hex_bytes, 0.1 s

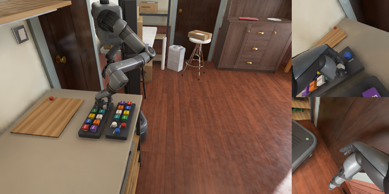R -395 900 1676, 23 97 8, -90 25 -35, 96, tips 17 -13 122, 29 106 123, 6 107 125, -18 107 121. L -232 623 786, -1 100 -1, 99 1 -13, 13, tips 15 -32 122, 25 -59 124, 6 -63 124, -14 -42 57. Base. Camera 1468, 0 58 82, 100 -1 0

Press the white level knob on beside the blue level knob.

8008008008008008000008008008008008008008008008008008008007FA7EA7A1800800800DB88018158038007F47FC8007EB801800800800800800800
